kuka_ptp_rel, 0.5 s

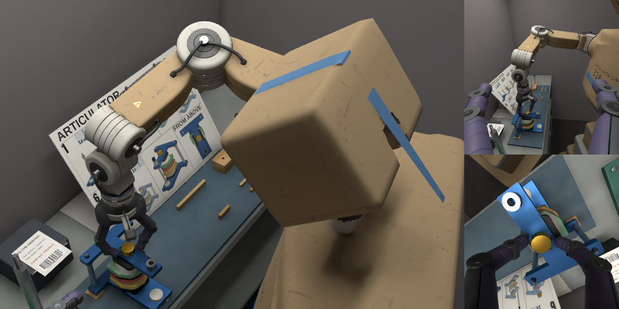R joints 105 8 -115 84 -68 15 127, 423 -130 149, 0 0 -100, 78 63 0, 33, tips 0 -25 146, 0 25 146. L joints 64 48 -14 97 -77 51 155, 359 184 503, -12 -99 -7, -99 12 -2, 126, tips 0 75 146, 0 -74 147. Torso joints 525. Base. Camera -2 473 1065, 24 -69 -68, -94 -33 1

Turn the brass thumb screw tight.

R: PTP_REL {A1 5.28, A2 -2.37, A3 -9.24, A4 2.57, A5 9.69, A6 4.66, A7 -52.90}
R: GRIP(32.8)
L: PTP_REL {A1 0.12, A2 -0.03, A3 -0.02, A4 -0.04, A5 -0.02, A6 -0.01, A7 0.06}
